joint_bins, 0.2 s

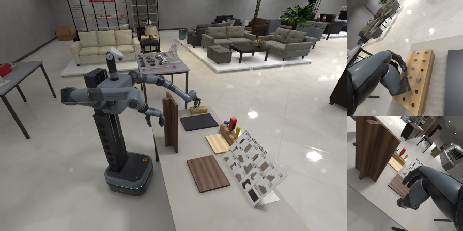R joints 27 125 -15 117 136 -51 -18, 497 -342 1157, 2 0 -100, 82 58 2, 45, tips 17 16 124, 26 78 124, 6 78 124, -15 78 121. L joints 51 57 -74 58 47 -64 101, 650 537 787, -1 0 -100, -31 -95 0, 6, tips 17 -31 107, 25 -62 109, 6 -44 75, -13 -40 67. Torso joints 647. Base. Camera 831 -1157 1799, -21 80 -56, 97 25 -1

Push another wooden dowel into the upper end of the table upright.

127 128 129 128 127 128 129 120 128 128 128 128 128 128 128 128 128 128 128 128 128 127 128 126 128 129 127 15 128 128 128 128 128 128 128 128 128 128 128 128 128 128 128 128
